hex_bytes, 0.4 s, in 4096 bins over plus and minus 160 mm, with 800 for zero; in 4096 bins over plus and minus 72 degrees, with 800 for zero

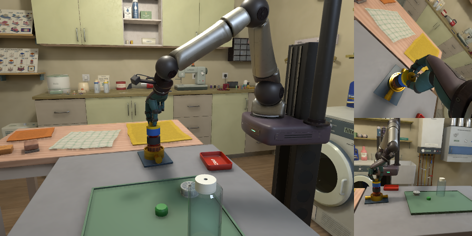R -94 212 867, 0 100 0, -42 0 91, 22, tips 17 27 124, 24 64 125, 6 64 125, -10 40 61, -21 40 55. Base. Camera 1187, 0 22 97, 100 0 0

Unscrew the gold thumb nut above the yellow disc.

8008008007FE7FD38CED780080080080080080080080080080280E7DA7F97FF7E2800800800
